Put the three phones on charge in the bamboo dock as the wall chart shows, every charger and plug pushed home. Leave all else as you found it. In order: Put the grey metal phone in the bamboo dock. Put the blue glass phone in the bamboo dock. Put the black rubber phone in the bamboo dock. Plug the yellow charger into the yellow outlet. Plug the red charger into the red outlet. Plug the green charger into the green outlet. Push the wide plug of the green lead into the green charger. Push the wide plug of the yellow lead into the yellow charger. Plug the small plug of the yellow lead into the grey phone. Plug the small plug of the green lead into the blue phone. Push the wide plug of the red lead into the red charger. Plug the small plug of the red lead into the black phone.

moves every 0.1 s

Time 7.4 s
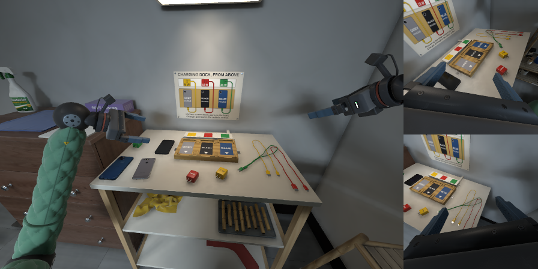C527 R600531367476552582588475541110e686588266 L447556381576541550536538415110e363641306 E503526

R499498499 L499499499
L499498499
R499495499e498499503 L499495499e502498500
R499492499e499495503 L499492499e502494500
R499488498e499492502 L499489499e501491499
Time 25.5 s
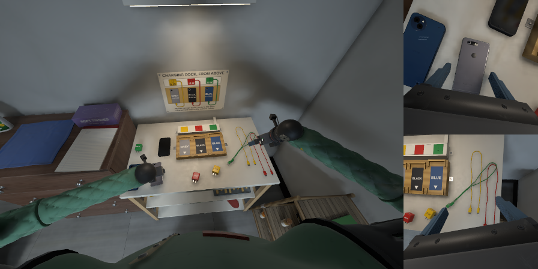C550 R576652370483588544594500535110e677612260 L433695344489591541597500526088e332626257 E494550

L499512500e497488519
L499507499e498489515
L499504499e499493511
hold
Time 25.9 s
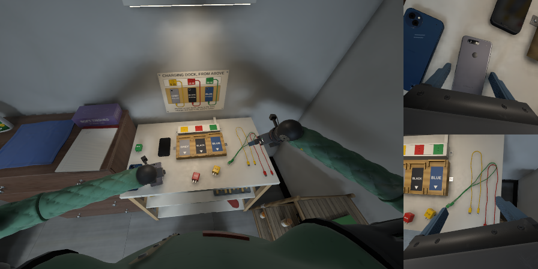C550 R576652369483588544594500535110e677612260 L433698344489590541597500526088e331622262 E494550

L499503498
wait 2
L499502498
L499501499499500500460
L499501499499500500460
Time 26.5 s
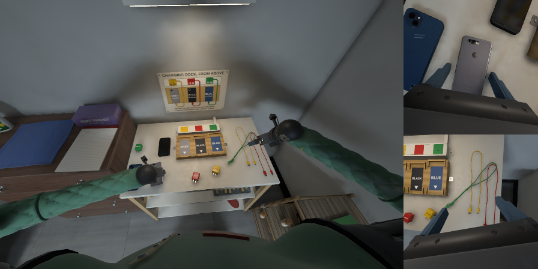C550 R576652370483588544594500535110e677612260 L433698344489590541597500526088e331621263 E494550

L499501499500500500460
L499501499500500500460
L499501498500500500490
L499501498500500500490
L499501498500500500490
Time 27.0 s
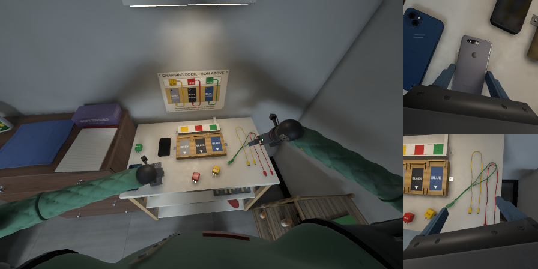C550 R576652369483588544594500535110e677612260 L433698344489590541597500526070e331621263 E494550

hold
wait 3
L499492499
L501483501
L511474512500501500500
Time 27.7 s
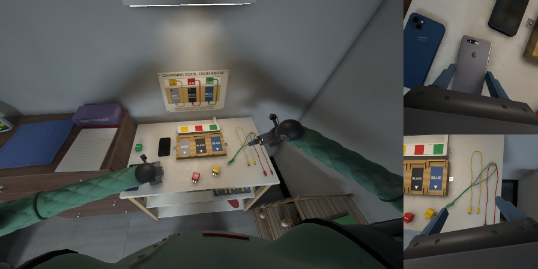C550 R576652369483588544594500535110e678612260 L434694344489591541597500525070e330621263 E494550

L522470524499503500500
L530471533499505500500e521506541
L535473539499505500500e526507547
L538478543499505500500
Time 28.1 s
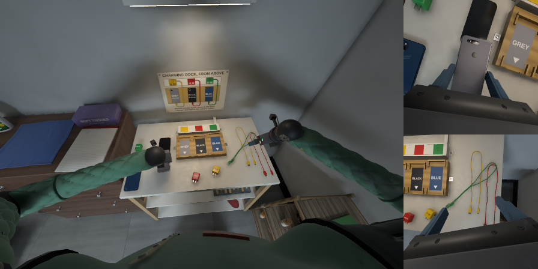C550 R576652369484588544594500535110e677612259 L447682359492591540598501519070e338623278 E494550

L540485544499505499500
L541493544499505499500
L540500544500504499500
L537505542500504500500e540509539
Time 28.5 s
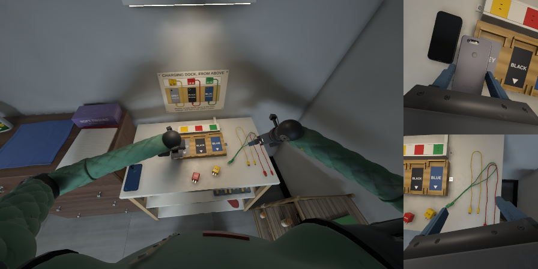C550 R576652369484588544594500535110e677612259 L464681378495592538599500512070e354629296 E494550

L532509536500503500500e536506533
L520512521500502499500
L507513507
L499509499
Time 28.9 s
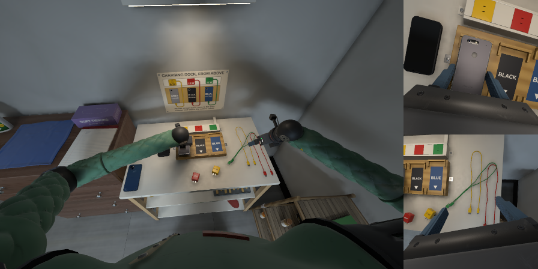C550 R576652369483588544594500535110e677612259 L472687386496592538600500510070e363631303 E494550

L498502498
hold
hold
hold
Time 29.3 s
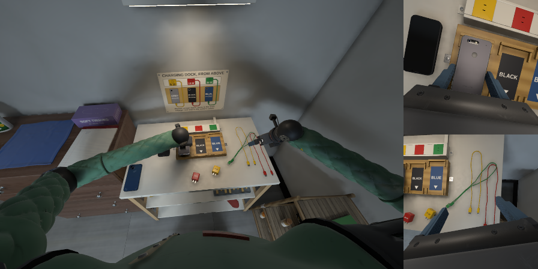C550 R576652369483588544594500535110e677612259 L472687387497592538600500510070e364632304 E494550

hold
hold
L498497498
hold
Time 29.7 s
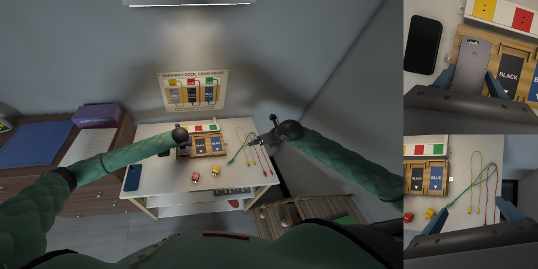C550 R576652369483588544594500535110e677612259 L471687386496592538600500510070e363631303 E494550

hold
hold
L500502498500500501500
L501505497500501501500
L501505498
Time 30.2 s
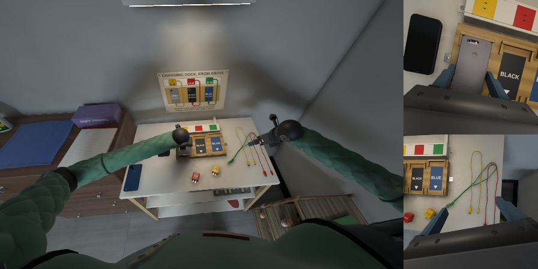C550 R576652369483588544594500535110e677612259 L472688386496592538600501509070e364632303 E494550

L499503499
L499501501
L499500502
L499499503
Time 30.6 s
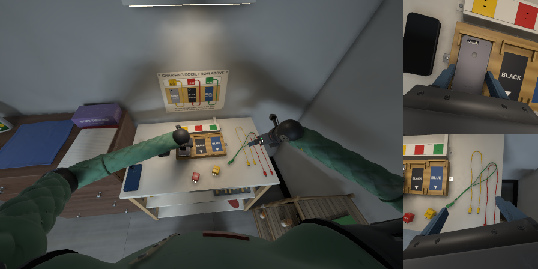C550 R576652369483588544594500535110e677612259 L472690387496592538600501509070e364632303 E494550

L499499503501500500500
L499499503502500500500
L499501502503500500500
L499502502504500500500
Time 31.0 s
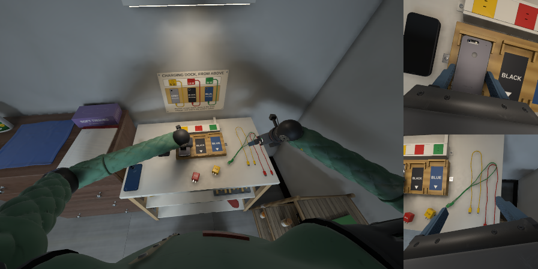C550 R576652369483588544594500535110e677612260 L472690387495592540600501510070e364633304 E494550

L499502501504500500500
hold
hold
L499500500
L499500500501500500514
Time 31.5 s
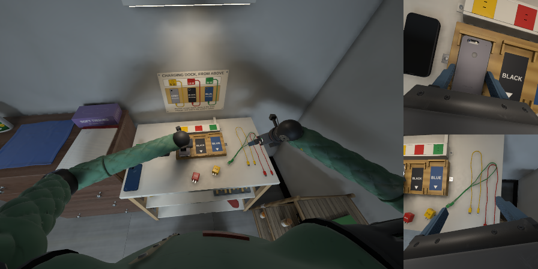C550 R576652369483588544594500535110e677612259 L472691387496591542600500509070e364633302 E494550

hold
hold
L499500499
hold
hold
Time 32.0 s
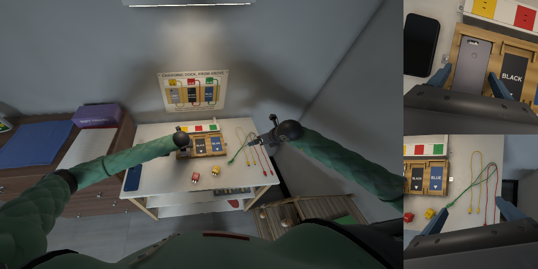C550 R576652369483588544594500535110e677612259 L472691387496590543600500509084e364633302 E494550

L499491499
L497483497
L486477490499500500500
L473477480497500500500
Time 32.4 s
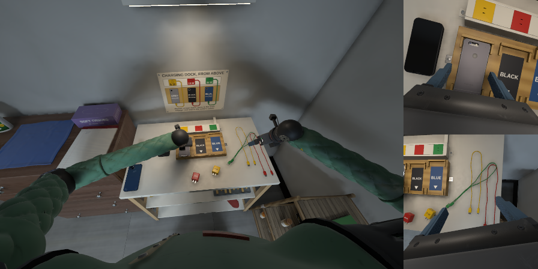C550 R576652369483588544594500535110e677612259 L469685385496591542600500509084e361631301 E494550

L459479470496500500500
L450484463495500499504e456477472
L447488461494500499500e455474468
L447490462493500499507e457473465
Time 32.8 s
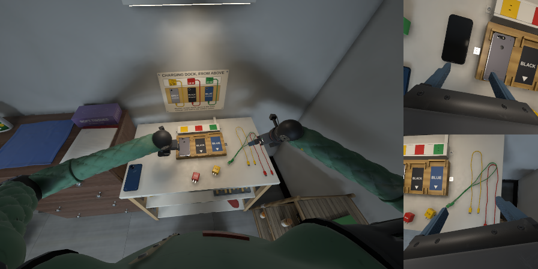C550 R576651369483588544594500535110e677612259 L450678371496593536600500509088e343621289 E494550

L447493462493500499500e459471461
L446495461494500500500e460469459
L445495461494500500500e462466457
L446497460494500500500e464463456
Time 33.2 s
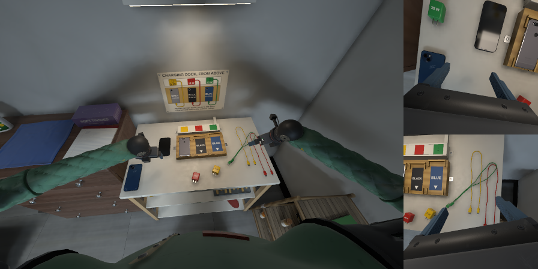C550 R576652369483588544594500535110e678611259 L428676355497596527600501509092e325608271 E494550

L448498463495500499500
L451502467496499499503
L461508477
L472513487499500500500
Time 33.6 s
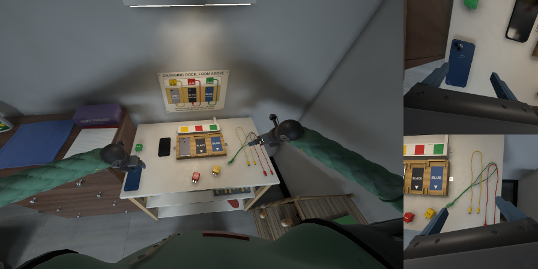C550 R577652370483588544594500535110e678612260 L408677343498597522599500510095e314593254 E494550

L483512495
L490508498
L495504498
hold
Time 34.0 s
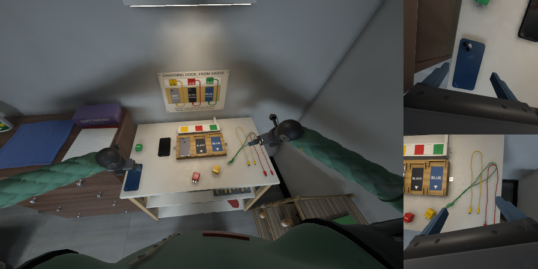C550 R576652370484588544594500535110e678612260 L403682341498598522600500510095e313591250 E494550

hold
hold
hold
hold
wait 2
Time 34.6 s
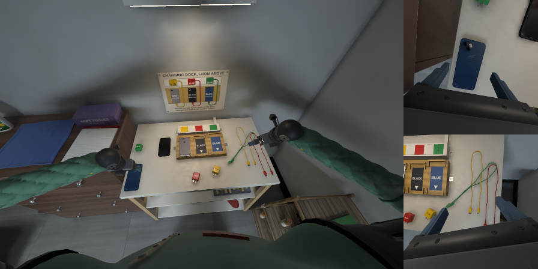C550 R576652369484588544594500535110e678612260 L403682341498598522600500510095e313591250 E494550

L502499500
hold
hold
hold
L500503498500500500497
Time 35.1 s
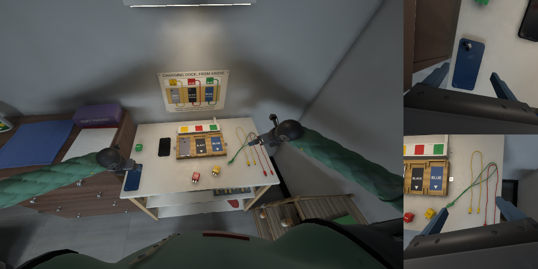C550 R576652369484588544594500535110e678612260 L403682341498598522600500510095e313592250 E494550

L500509497
L500518497499500500500
L500524496
L501524496
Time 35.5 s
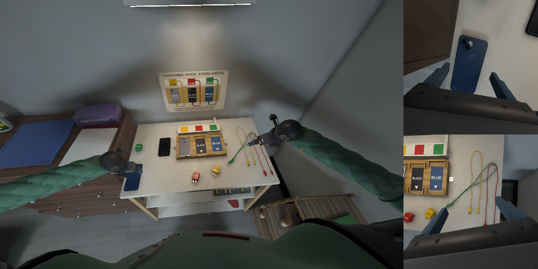C550 R576652369484588544594500535110e678612260 L403689340498598521600500510092e314595251 E494550

L500522496500501500500e505510505
L500518498e504508506
L500512499500500500500
L500507499
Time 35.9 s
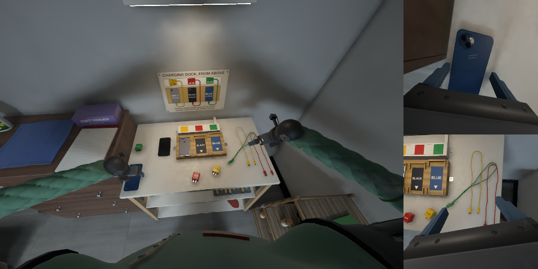C550 R576651369484588544594500535110e678612260 L403697340498598520600500509092e315597251 E494550

L500504499
hold
hold
L501499499500500500460
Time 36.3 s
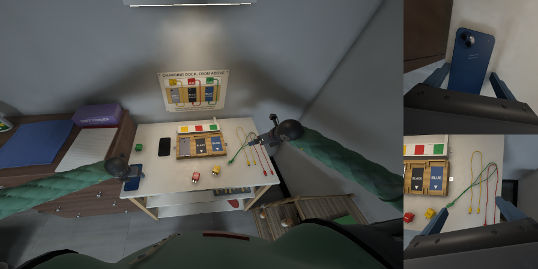C550 R576651369484588544594500535110e678612260 L403698340498598520600500509092e316598251 E494550

L500499499500500500460
L500499499500500500460
L500500500500500500460
L500500500500500500490
L500500500500500500490
L500500499500500500490
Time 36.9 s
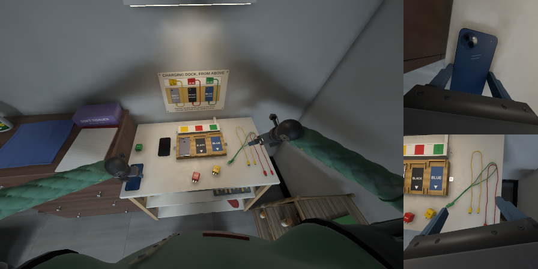C550 R576652370484588544594500535110e678612260 L403698340498598520600500509078e316598252 E494550

hold
hold
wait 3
L505494500
L511488501
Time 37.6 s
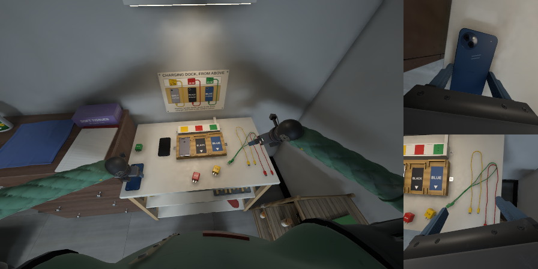C550 R577651370484588544594500535110e678612260 L405697340498598520600500509078e316598252 E494550

L522480505
L532474509
L543474515499500501500
L553476521e526528544
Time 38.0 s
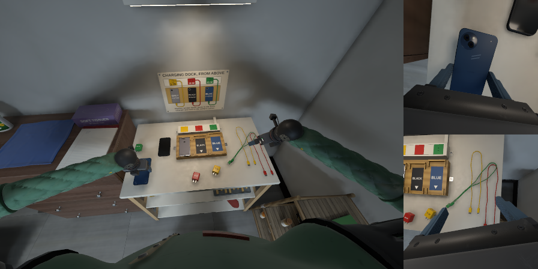C550 R577651370484588544594500535110e678612260 L420687345498598519600500509078e320604260 E494550

L557479525499500500500e532530550
L556481526e536529550
L557484525e539529549
L559486525e544528550
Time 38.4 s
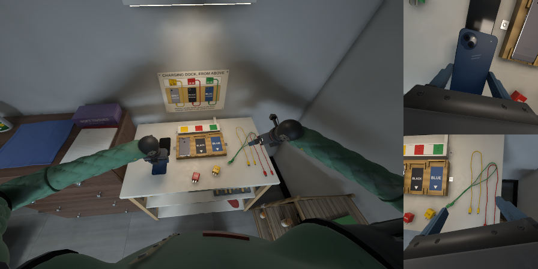C550 R576652369484588544594500535110e678612259 L444681356498598518600500509078e334617280 E494550

L559489526500500500500e548526549
L557491526e549522547
L557493525499500499500e551519544
L556495525e552517542
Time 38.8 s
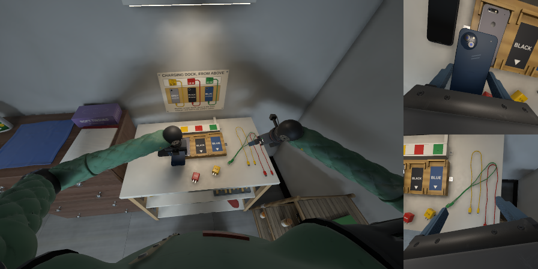C550 R576652369484588544594500535110e677612259 L469678367498599517600500509078e355627299 E494550

L557497526e554514540
L558499526500500500500
L558499526
L558502525
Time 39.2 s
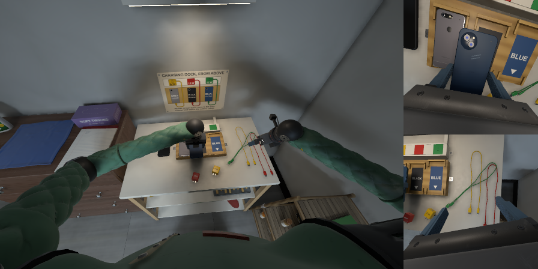C550 R576652369484588544594500535110e677612259 L494679379498599516600501509078e378632315 E494550

L557504525
L556506524500500499500
L555508524
L550510522
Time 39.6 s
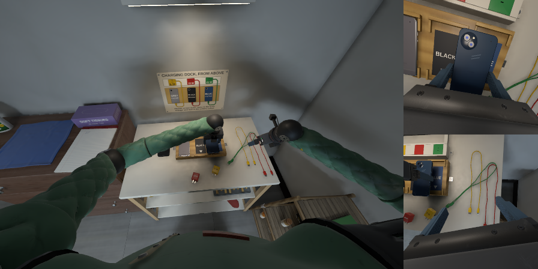C550 R575652369483588544594500535110e676612259 L518683389498599515600500509078e402634326 E494550

L531512514
L512514505
L499509500
hold
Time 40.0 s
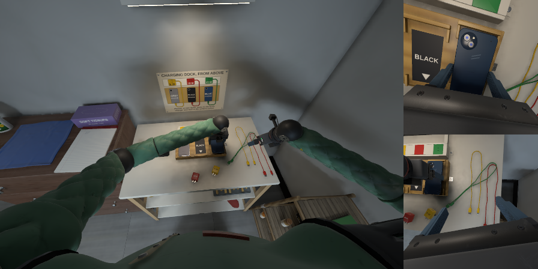C550 R575652368483588544594500535110e676612259 L523688392498599516600500509078e410635327 E494550

L499498499
hold
hold
L499498499
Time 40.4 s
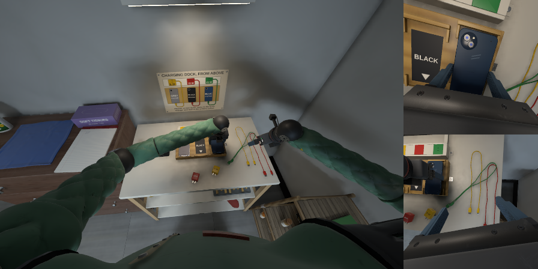C550 R575652369483588544594500535110e676612259 L524688392498599516600500509078e411635328 E494550

hold
hold
hold
hold
L499497499
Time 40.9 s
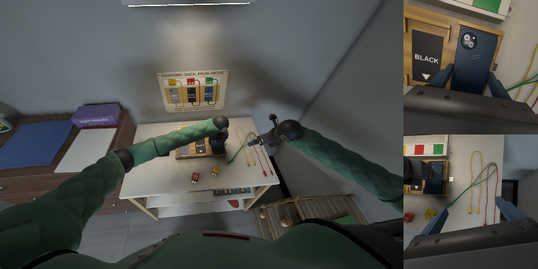C550 R575652368483588544594500535110e676612259 L523688392499599516600500509078e410635328 E494550

L498497499
hold
hold
hold
L500500498
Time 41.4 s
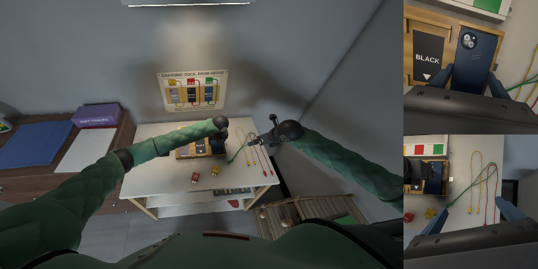C550 R575652368483588544594500535110e676612259 L523688392499599516600500509078e410635328 E494550

L500503498
L500504499
L500503500
L499501501
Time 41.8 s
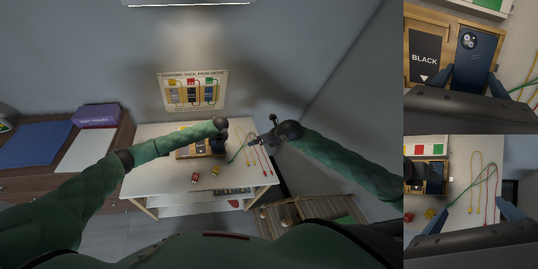C550 R575652368483588544594500535110e676612259 L523690392498599516600500509078e411636327 E494550

L499499502
L499498502
L499498502
L499499501502500500500
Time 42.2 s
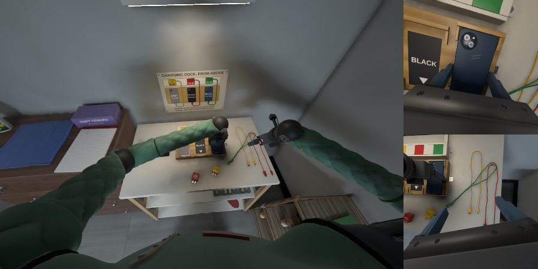C550 R575652369483588544594500535110e676612259 L523690393499599516600500509078e411635327 E494550

L499500500503500501500
L499501499504500501500
L499501498503500500500
hold
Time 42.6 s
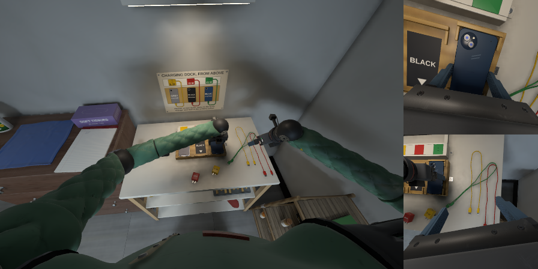C550 R575652369483588544594500535110e676612259 L523691393498598520600500509078e410636327 E494550

hold
L499500499501500500514
hold
hold
L500500499500500500500
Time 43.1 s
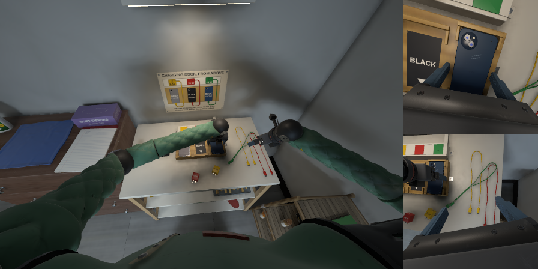C550 R575652369483588544594500535110e676612259 L523691394498598521600500509092e410636327 E494550

hold
hold
L499492499
L497485498
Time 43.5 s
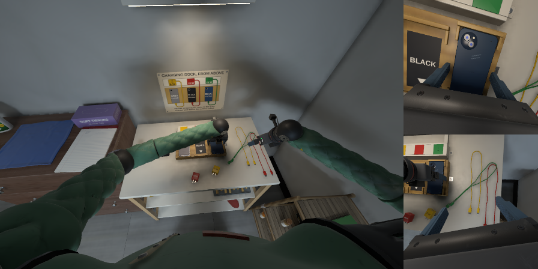C550 R575652369483588544594500535110e676612259 L523691393498598521600500509092e410636327 E494550

L488477498501500500500
L474475498503500501500
L457478498505500501500
L444483496506500500500
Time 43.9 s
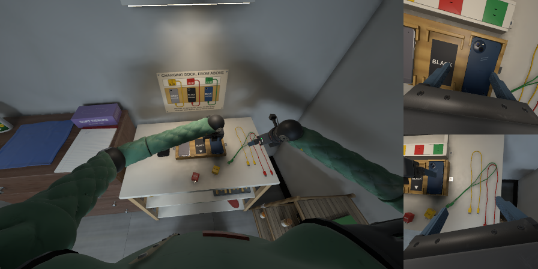C550 R575652368483588544594500535110e676612259 L516682393497597524600501509092e399632326 E494550

L438487496506500500500
L439489496506500501505
L439492497506500501500
L443495497506500501508
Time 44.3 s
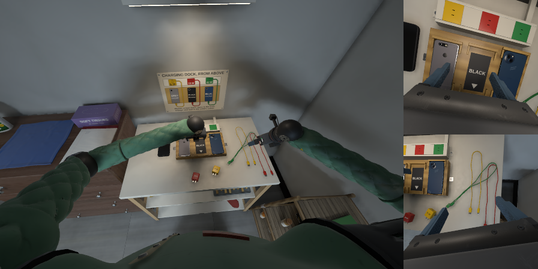C550 R576652369483588544594500535110e677612259 L488677392497594534600500509092e376628317 E494550

L443498497506500501500
L442499497506500501500
L444500497505500500500
L448502497505500500500e464487474
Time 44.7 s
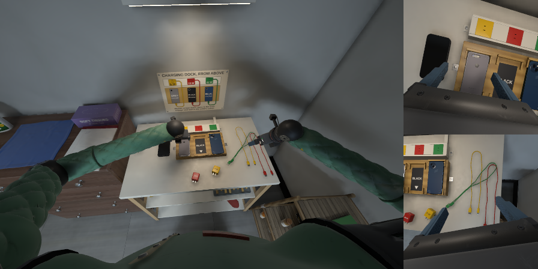C550 R576652369483588544594500535110e677612259 L466677391496591541600500509100e356623305 E494550

L452504497504500501500e468487476
L455504497504500501500e472488477
L458504498504499500500e476489478
L466503498503500500500
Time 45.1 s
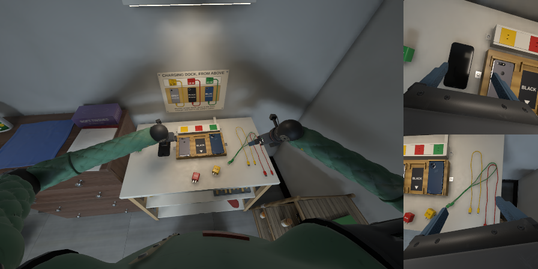C550 R576652369483588544594500535110e678611259 L444679390495588547600500509100e343617294 E494550

L476502498502500500500
L487501498
L494500499
L498499499
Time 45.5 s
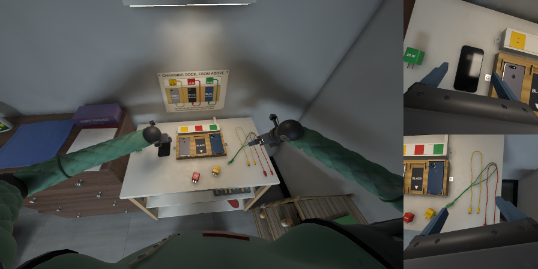C550 R576652369483588544594500535110e678611259 L438680390495587548600500509100e339616290 E494550

hold
hold
hold
L499502501500500500492
L499506504
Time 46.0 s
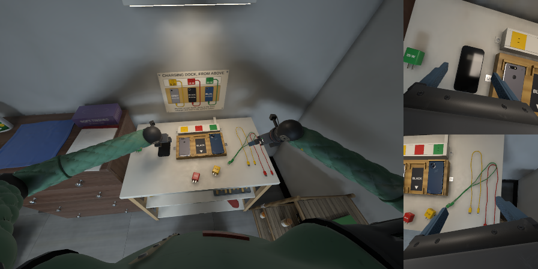C550 R576652369483588544594500535110e678612259 L437681391495587548600500509095e339616290 E494550

L499512509
L498518513501500500500
L498521514
L498521513
